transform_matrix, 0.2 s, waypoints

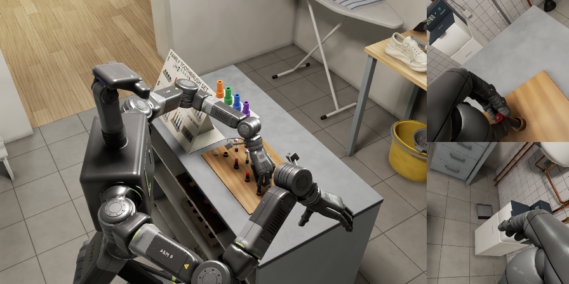R 560 -235 389, 0 0 -100, 100 0 0, 96, tips 15 -12 123, 21 106 124, 4 106 125, -13 107 122, -28 104 102. L 449 201 76, 0 0 -100, -45 89 0, 4, tips 16 -38 124, 24 -54 125, 6 -59 125, -10 -40 63, -21 -39 57. Base. Camera 255 -985 1398, 1 73 -68, 100 -4 -3
right matrix: 0.000 1.000 0.001 0.560 1.000 0.000 -0.002 -0.235 -0.002 0.001 -1.000 0.389; gripper: 0.096; thumb: 0.015 -0.012 0.123; index: 0.021 0.106 0.124; middle: 0.004 0.106 0.125; ring: -0.013 0.107 0.122; little: -0.028 0.104 0.102
left matrix: -0.894 -0.447 0.001 0.449 -0.447 0.894 0.000 0.201 -0.001 0.000 -1.000 0.076; gripper: 0.004; thumb: 0.016 -0.038 0.124; index: 0.024 -0.054 0.125; middle: 0.006 -0.059 0.125; ring: -0.010 -0.040 0.063; little: -0.021 -0.039 0.057
base: 0.000 0.000 0.000

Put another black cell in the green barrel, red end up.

right matrix: 0.000 1.000 0.001 0.559 1.000 0.000 -0.002 -0.235 -0.002 0.001 -1.000 0.389
left matrix: -0.878 -0.479 0.001 0.446 -0.479 0.878 0.000 0.218 0.000 -0.001 -1.000 0.109; gripper: 0.000; thumb: 0.016 -0.048 0.120; index: 0.022 -0.048 0.123; middle: 0.006 -0.052 0.122; ring: -0.010 -0.040 0.061; little: -0.020 -0.040 0.055
